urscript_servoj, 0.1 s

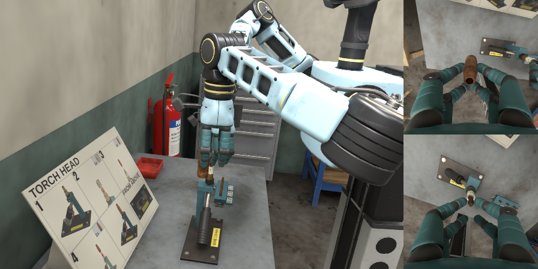R joints 135 2 -126 105 134 -56 147, 375 23 234, 0 0 -100, 28 -96 0, 11, tips 19 -14 130, 19 13 130, -19 13 130, -19 -13 130. L joints 106 63 -85 118 -75 103 -33, 401 237 325, 1 0 -100, 0 -100 0, 16, tips 19 16 129, 19 -16 130, -19 -5 130, -19 5 130. Torso joints 741. Base. Camera 435 858 602, -1 -94 -34, -100 -1 7
servoj([2.3481, 0.0376, -2.1990, 1.8289, 2.3412, -0.9744, 2.5669]) # right
rq_move(229) # right
set_thumb([0.019, -0.014, 0.130]) # right
set_index([0.019, 0.013, 0.130]) # right
set_middle([-0.019, 0.013, 0.130]) # right
set_ring([-0.019, -0.013, 0.130]) # right
servoj([1.8423, 1.0992, -1.4871, 2.0623, -1.3117, 1.7943, -0.5766]) # left
rq_move(219) # left
set_thumb([0.019, 0.016, 0.129]) # left
set_index([0.019, -0.016, 0.130]) # left
set_middle([-0.019, -0.005, 0.130]) # left
set_ring([-0.019, 0.005, 0.130]) # left
set_torso([0.741])
set_base([0.000, 0.000, 0.0000])

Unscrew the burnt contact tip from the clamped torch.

servoj([2.3479, 0.0358, -2.2013, 1.8322, 2.3383, -0.9678, 2.5744]) # right
rq_move(218) # right
set_thumb([0.019, -0.016, 0.132]) # right
set_index([0.019, 0.016, 0.131]) # right
set_middle([-0.019, 0.016, 0.131]) # right
set_ring([-0.019, -0.016, 0.131]) # right
servoj([1.8430, 1.0997, -1.4863, 2.0636, -1.3109, 1.7944, -0.5757]) # left
rq_move(253) # left
set_thumb([0.019, -0.011, 0.115]) # left
set_index([0.019, 0.028, 0.096]) # left
set_middle([-0.019, 0.035, 0.094]) # left
set_ring([-0.019, -0.035, 0.094]) # left
